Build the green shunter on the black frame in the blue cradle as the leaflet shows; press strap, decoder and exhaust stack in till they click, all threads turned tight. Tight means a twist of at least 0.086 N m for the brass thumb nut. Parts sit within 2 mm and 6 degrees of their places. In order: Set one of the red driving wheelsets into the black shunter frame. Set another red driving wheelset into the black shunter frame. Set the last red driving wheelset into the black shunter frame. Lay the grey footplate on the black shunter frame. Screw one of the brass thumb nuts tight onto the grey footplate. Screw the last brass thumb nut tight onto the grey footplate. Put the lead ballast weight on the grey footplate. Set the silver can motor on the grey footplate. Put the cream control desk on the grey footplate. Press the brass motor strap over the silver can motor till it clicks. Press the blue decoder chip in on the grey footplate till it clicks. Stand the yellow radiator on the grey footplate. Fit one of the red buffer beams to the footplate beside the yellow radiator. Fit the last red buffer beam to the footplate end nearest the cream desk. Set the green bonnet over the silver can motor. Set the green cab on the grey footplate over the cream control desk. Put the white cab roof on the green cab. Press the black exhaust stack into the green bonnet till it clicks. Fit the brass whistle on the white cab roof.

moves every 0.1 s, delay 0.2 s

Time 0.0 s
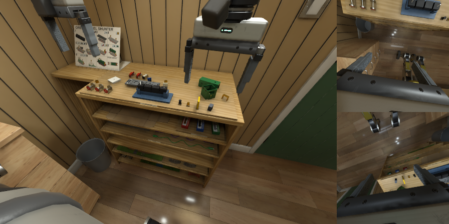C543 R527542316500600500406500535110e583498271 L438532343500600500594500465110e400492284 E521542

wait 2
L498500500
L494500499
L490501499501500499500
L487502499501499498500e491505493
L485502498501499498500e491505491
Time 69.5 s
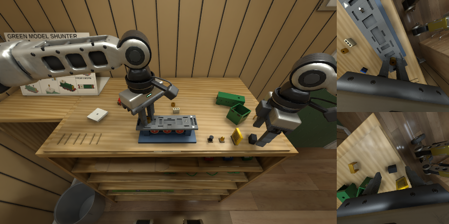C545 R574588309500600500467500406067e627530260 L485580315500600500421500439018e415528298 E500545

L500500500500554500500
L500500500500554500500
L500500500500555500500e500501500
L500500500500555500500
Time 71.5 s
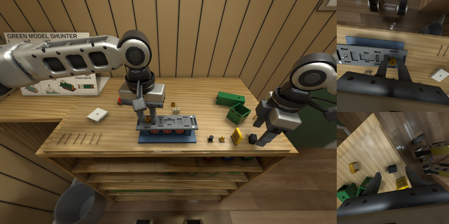C545 R574587309500600500467500406067e627529260 L485580315500600500400500490026e415529298 E500545

L500500500500445500500
L500500500500445500500e501496500
L500500500500445500500
L500500500500445500500
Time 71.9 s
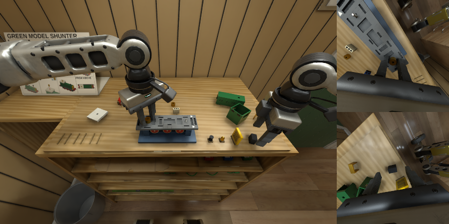C545 R574587309500600500467500406067e627529260 L485580315500600500440500420026e415528298 E500545

L500500500500445500500e501496500
L500500500500444500500
L500500500500444500500
L500500500500445500500
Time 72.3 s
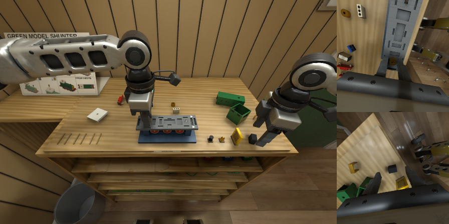C545 R574588309500600500467500406067e627530260 L485580315500600500519500402026e415527298 E500545

L500500500500445500500e499494499
L500500500500445500500
L500500500500445500500
L500500500500445500500
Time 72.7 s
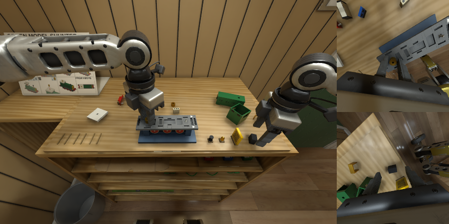C545 R574587309500600500467500406067e627529260 L485580315500600500586500448026e415525297 E500545

L500500500500446500500e501496500
L500500500500453500500
L500500500500462499500
L500500500500478499500
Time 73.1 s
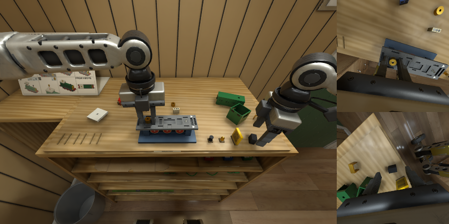C545 R574588309500600500467500406067e627530260 L485580315499600500597500524026e415524297 E500545

hold
hold
L500500500500516500489
L500500500500532500500
